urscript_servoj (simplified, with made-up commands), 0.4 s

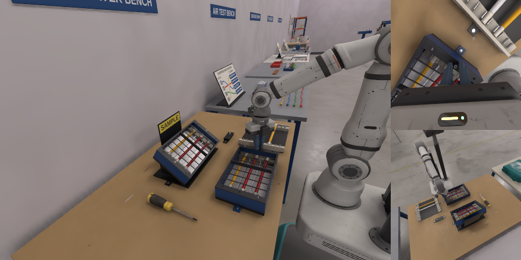R joints -9 -7 130 0 58 -132, 372 49 73, -2 0 -100, -64 -76 1, 13. Torso joints 345. Base. Camera 186 752 532, 53 -71 -46, -82 -56 -8
servoj([-0.1495, -0.1229, 2.2713, 0.0085, 1.0092, -2.2960])
rq_move(225)
set_torso([0.345])
set_base([0.000, 0.000, 0.0000])

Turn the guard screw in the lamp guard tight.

servoj([-0.1541, -0.1214, 2.2801, 0.0004, 0.9947, -2.9007])
